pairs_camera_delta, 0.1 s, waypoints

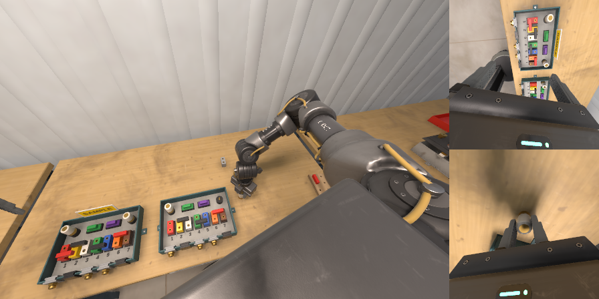R 83 215 772, 0 66 75, 75 50 -44, 29. L -506 193 340, 0 66 75, 7 -75 66, 110. Base. Head -28 49. Camera 756, 0 -66 -75

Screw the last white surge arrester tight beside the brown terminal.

R: position x=+0 y=+0 z=+0 rotation rx=+0.0 ry=+0.0 rz=+0.1 grip=-29 | L: position x=+0 y=+0 z=+0 rotation rx=-0.1 ry=-0.2 rz=+0.3 | base forward=+0 left=+0 turn_left=+0.0 | head pan=+0.2 tilt=+0.0
